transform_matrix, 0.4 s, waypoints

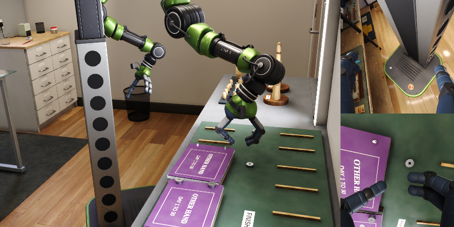R 267 -676 98, 1 0 -100, 96 -27 0, 31, tips 0 -25 130, 12 24 130, -12 24 130. L 79 133 17, -36 -61 -70, -58 74 -35, 126, tips 0 75 145, 12 -74 147, -12 -74 147. Base. Camera -147 -1640 612, 20 91 -37, 97 -23 -4
right matrix: 0.266 0.964 0.005 0.267 0.964 -0.266 0.000 -0.676 0.002 0.005 -1.000 0.098; gripper: 0.031; thumb: 0.000 -0.025 0.130; index: 0.012 0.024 0.130; middle: -0.012 0.024 0.130
left matrix: -0.732 -0.578 -0.361 0.079 -0.279 0.738 -0.614 0.133 0.621 -0.349 -0.702 0.017; gripper: 0.126; thumb: 0.000 0.075 0.145; index: 0.012 -0.074 0.147; middle: -0.012 -0.074 0.147
base: 0.000 0.000 0.000

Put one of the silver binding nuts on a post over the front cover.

right matrix: -0.507 0.862 -0.002 0.290 0.862 0.507 0.001 -0.680 0.001 -0.001 -1.000 0.093; gripper: 0.032
left matrix: -0.735 -0.576 -0.358 0.078 -0.281 0.739 -0.613 0.133 0.617 -0.350 -0.705 0.017
